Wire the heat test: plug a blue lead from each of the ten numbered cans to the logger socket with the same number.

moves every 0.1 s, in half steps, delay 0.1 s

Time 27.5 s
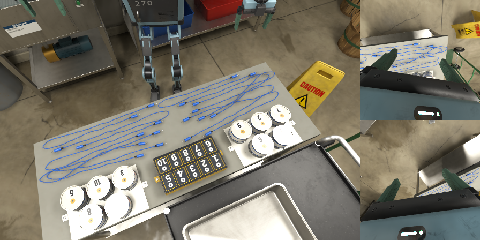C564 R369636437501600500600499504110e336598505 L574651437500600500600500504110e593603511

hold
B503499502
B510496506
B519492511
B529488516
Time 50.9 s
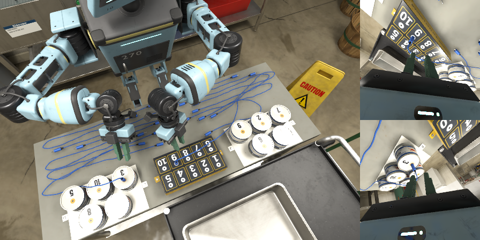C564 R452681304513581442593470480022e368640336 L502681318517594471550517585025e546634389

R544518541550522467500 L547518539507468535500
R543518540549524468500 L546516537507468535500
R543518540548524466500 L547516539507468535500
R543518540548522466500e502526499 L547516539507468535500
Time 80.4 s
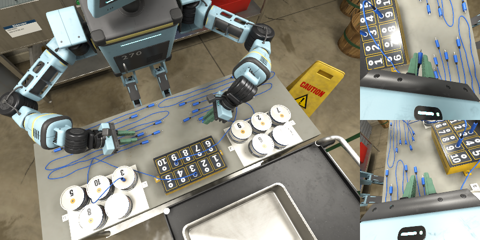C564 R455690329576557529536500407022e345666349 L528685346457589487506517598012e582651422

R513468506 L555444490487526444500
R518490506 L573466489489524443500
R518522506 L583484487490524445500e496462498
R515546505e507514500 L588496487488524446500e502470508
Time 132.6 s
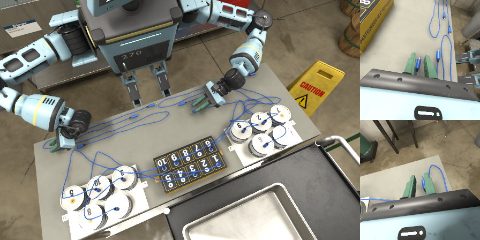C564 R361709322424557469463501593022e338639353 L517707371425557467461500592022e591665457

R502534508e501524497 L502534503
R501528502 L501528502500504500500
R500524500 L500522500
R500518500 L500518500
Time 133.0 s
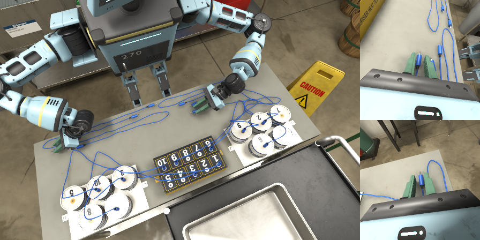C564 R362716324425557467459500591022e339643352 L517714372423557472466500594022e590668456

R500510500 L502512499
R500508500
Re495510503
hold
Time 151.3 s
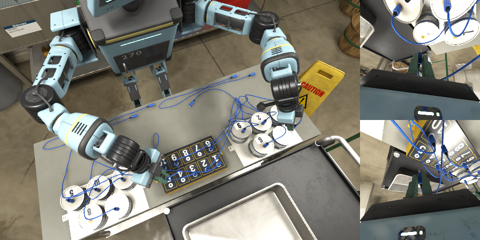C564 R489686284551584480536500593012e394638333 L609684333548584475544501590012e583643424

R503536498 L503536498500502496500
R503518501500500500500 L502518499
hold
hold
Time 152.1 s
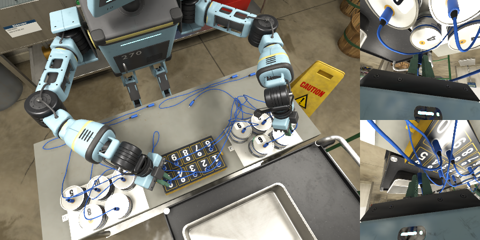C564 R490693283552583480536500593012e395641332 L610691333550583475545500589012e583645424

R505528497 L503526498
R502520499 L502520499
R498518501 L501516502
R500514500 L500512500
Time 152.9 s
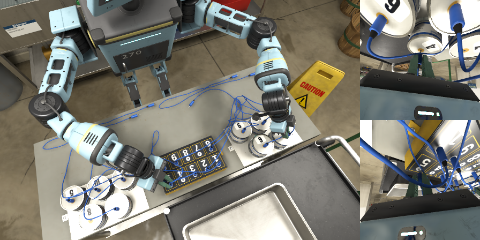C564 R490699283553582479536500593012e395644332 L610697333551582474545500589012e583648424

hold
hold
hold
hold
R502516499 L500514500
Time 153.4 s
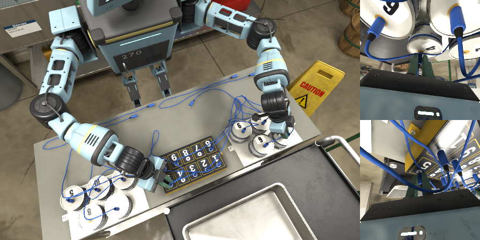C564 R490701283553582479536500593012e395645332 L610698333551582474545500589012e583648424

R500524500 L501522502
R499530498 L501528502
R499536498 L501534502
R499538498 L502536503
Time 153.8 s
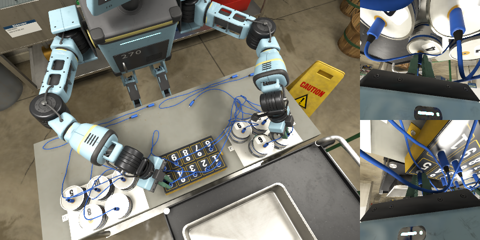C564 R490701283554581479536500593012e395646332 L610699333552581473545501589012e583649424

R498538497 L502534503
R498536497
hold
R499528498 L501522502
R500520500 L503514501
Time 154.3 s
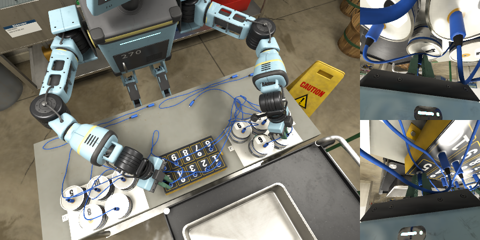C564 R490702283555581479536500593012e395647332 L610700333552581472545501589012e583650424

R500510500 L502504499
R501502502 L502496499
R501500502
L502494499
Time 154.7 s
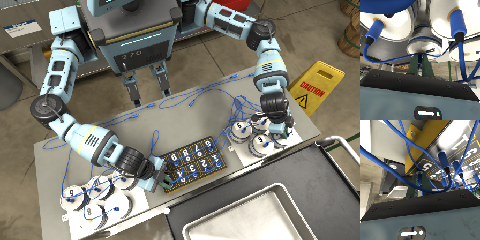C564 R490702283553582480536500593012e395646332 L610700333550583475545500589012e583649424

R501500502500500500500
hold
R501502502 L500496500499500498510
R500510500
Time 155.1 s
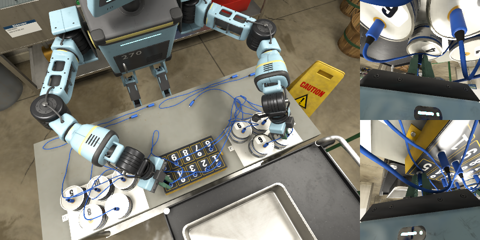C564 R490702283552583479536500593012e395646332 L610700333550583475545500589013e583649423

R500520500 L500504500
R499532498e500510500 L502508499500500500497
R497540499 L502508499e501498502
R496546498
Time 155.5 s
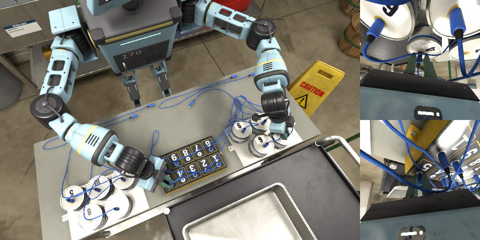C564 R490702283555581478536500593012e395646332 L610699333550582474545500589019e583649423

R496546498
R496544498
hold
L501504495500500500503
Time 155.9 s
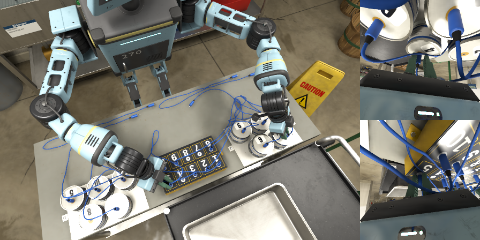C564 R491703283556580478536500593012e394647332 L610700333550582474545500589019e583649423

hold
R496534498
R497528499
R498518501
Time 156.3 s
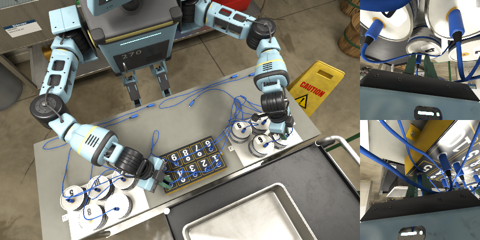C564 R491703283555580478536500593012e394647332 L610700333550582474545500589022e583649423

R498510501 L501500497500500500497
R499504503
R499500503
hold
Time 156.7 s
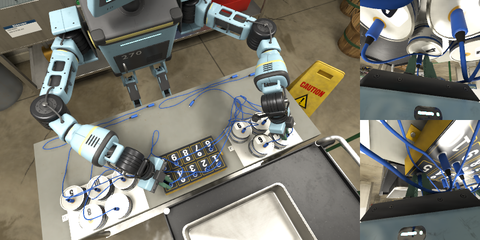C564 R491703283553582479537500593012e395646332 L611700332550582474545500589019e583649424

hold
hold
L501502502501500502503
L499504503
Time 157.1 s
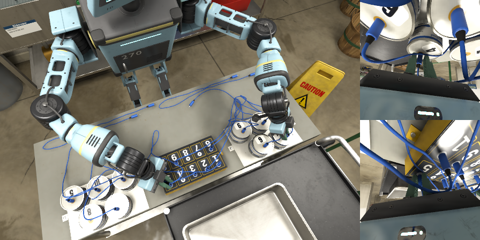C564 R491703283553582479537500593012e395646332 L611700332550583474545500589022e583649424

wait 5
R499502503
hold
hold
R499500503501500502510
R499500503501500502505
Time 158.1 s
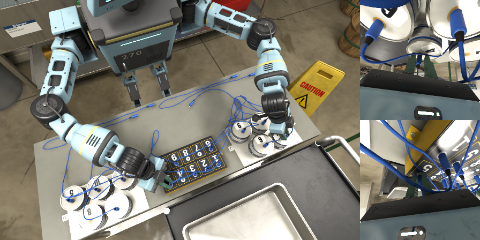C564 R491703283553582479537500593012e395646332 L611700333550583474545500589022e583649424

hold
R500500500
R500500500
hold
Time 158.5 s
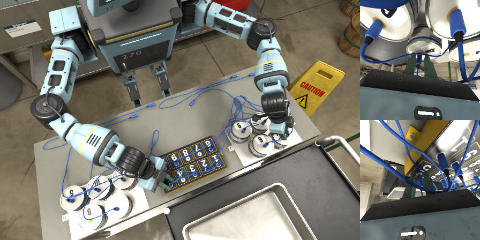C564 R491703283552583479536500593022e396645332 L611700333550583474545500589022e583649424

hold
hold
R500500500
R500494500
R500490500
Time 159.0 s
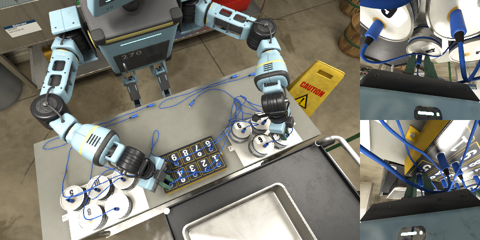C564 R491703283552583479536500593017e395645332 L611700333550583474545500589022e583649424

R500492500
hold
hold
R500500500500500500483
hold
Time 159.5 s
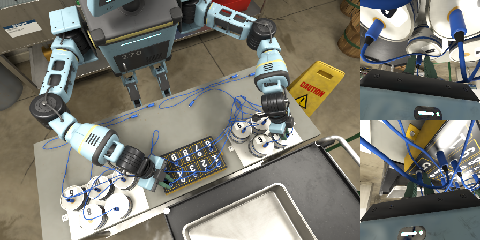C564 R491701283552583479537500593017e395645332 L610700333550583474545500589022e583649424

hold
hold
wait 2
R500510500
R500522500
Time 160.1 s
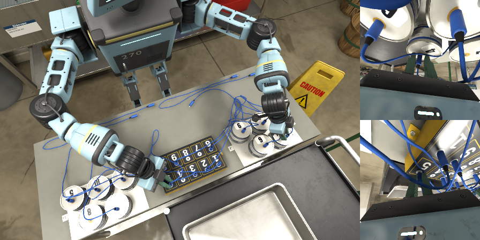C564 R490701283552583479537500593012e395645332 L610700333550583474545500589022e583649424

R499536498
R496550498
R496554498
R495552499
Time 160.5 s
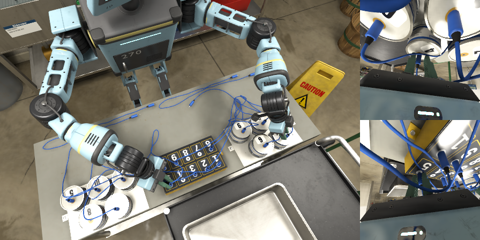C564 R491702283555581478537501593013e395646332 L610700333550583474545500589022e583649424

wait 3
R496538498
R497528499
R497518499
R498508501e507490500
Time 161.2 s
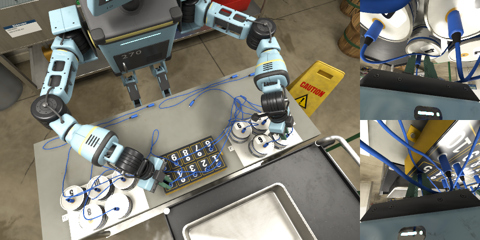C564 R491704283554581479537500593012e395647332 L610700333550583474545500589022e583649424

R499500503
R499494503
R499490503
hold
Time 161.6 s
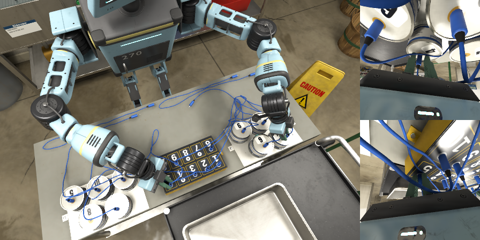C564 R491704283552583479537500593012e396646332 L611700332550583475545500589022e583649424

hold
R499490503499498498510 L498492504
R499492503 L492484507
R498502501500500500500 L485470509
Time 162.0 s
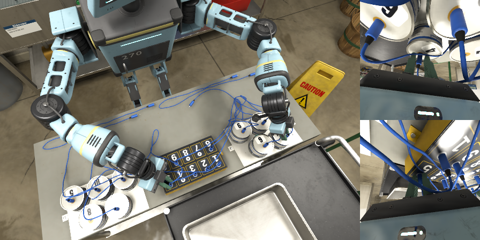C564 R491702283553582479536500593022e395645332 L610699333550583474545500589022e583648424

R500504500 L479458508
R496492500 L476444510500498504500
R490478503 L472438515501496509500e503470510
R484460508 L461444521501492518500e502470508
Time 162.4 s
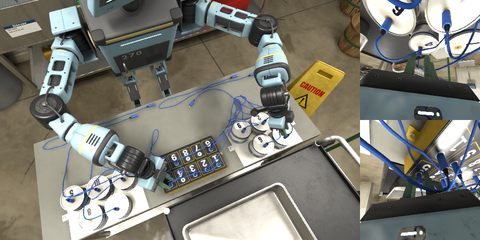C564 R490701284553582479536500593022e394644332 L606688335548584475544501590022e584643426

R479448512 L452460525500488528500e503482510
R477434516507506500500 L444482527501486532500e505492511
R479428527514514501500 L438504533502486534500
R482436544526524501500 L436514534502486534500
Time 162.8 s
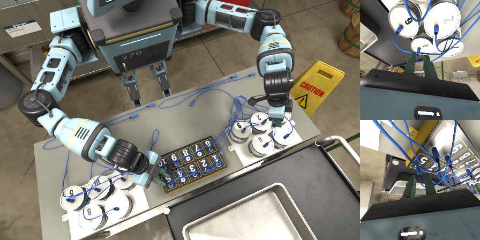C564 R486689287552583480540497592022e388636333 L594681341532592479535509593022e586641429

R484460561539534502500e485464507 L436518534502484534500
R484486573546542503500e481474507 L435518532502486534500
R481508580548544501500e477488505 L436518534502486534500
R480518582548544501500e474496504 L435516532502486534500
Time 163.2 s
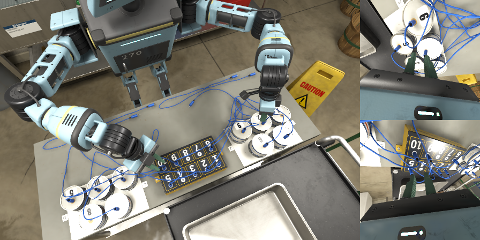C564 R482682301548588492563473573022e383631334 L580685349510598482522515596022e588644434

R482522581547544500500e470500504 L436518534502486534500
R482522581547544500500 L435518532500486535500
R482522581548544501500 L436518534502486534500
R482518581548544501500 L436514534502486534500
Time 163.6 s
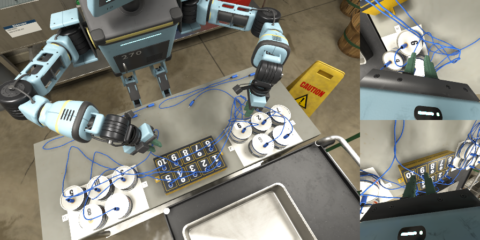C564 R477686319548588508581453534022e377632335 L566689356486598483506518598022e590648441

R482520581548544501500e466508506 L435518532502486534500
R480522582548544501500e463506508 L434518533500484535500
R482520581547544500500e461510509 L436516534500486535500
R482522581547542500500e461516509 L436516534502486534500
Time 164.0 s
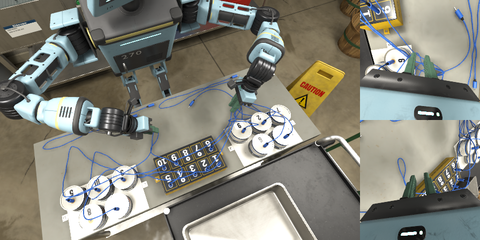C564 R474690335551584520586449493022e371633336 L553692362467592481492517598022e591651447

R482520581548542499500e462514511 L436516534501486532500
R482522581548544501500 L436518534501486532500e504512542
R482520581548544501500 L436516534500486535500e503510543
R482520581547544500500 L436516534500486535500e501510539
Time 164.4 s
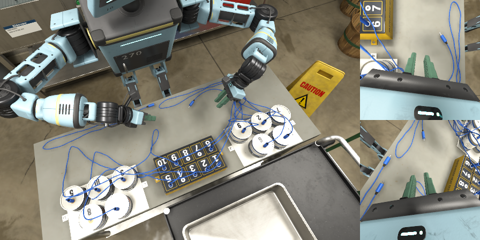C564 R469695355561573531574462444022e360635340 L537695371445580476476512596022e592655458

R482524579545544501500 L438520533502486534500
R486522565539536502500 L448518527500488528500
R489524551533530501500 L460520522502490522500
R492524540528526500500e503502501 L466520518501492521500
